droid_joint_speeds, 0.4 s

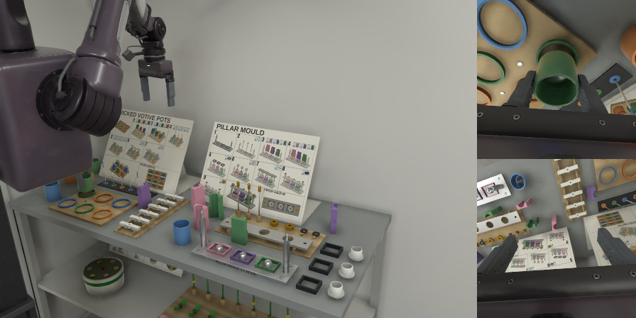R joints 149 -13 -135 84 -29 61 -161, 472 85 421, 0 0 -100, 0 100 0, 110. L joints 92 86 -128 95 -45 5 50, 382 470 71, 14 -15 -98, 75 67 0, 55. Torso joints 870. Base. Camera -325 -970 729, 69 63 -37, 67 -75 -3

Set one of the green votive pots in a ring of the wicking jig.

[0.00, 0.00, 0.00, 0.00, 0.00, 0.00, 0.00, 0.00, -0.02, -0.02, -0.01, -0.02, 0.03, 0.01, 0.00, 0.58, 0.000, 0.000, 0.000, 0.000]
